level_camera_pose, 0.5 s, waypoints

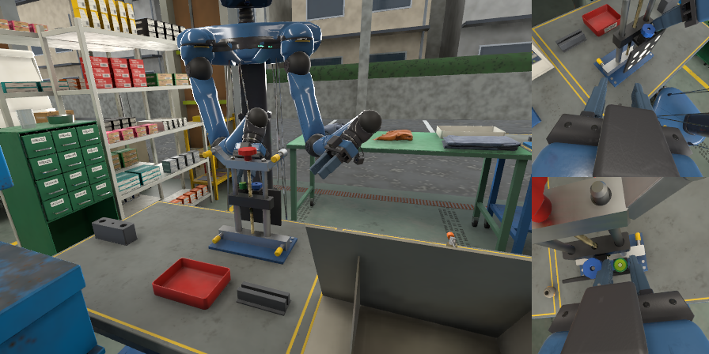R -85 295 870, -23 80 -56, -93 0 38, 32. L 153 269 850, -74 62 -26, -31 3 95, 44. Base. Camera 1231, -1 31 95, 100 4 0
R479574468477580444407500538032 L538567463426562474469503595044 B500500500

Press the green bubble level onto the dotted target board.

R478562481479577440407503536060
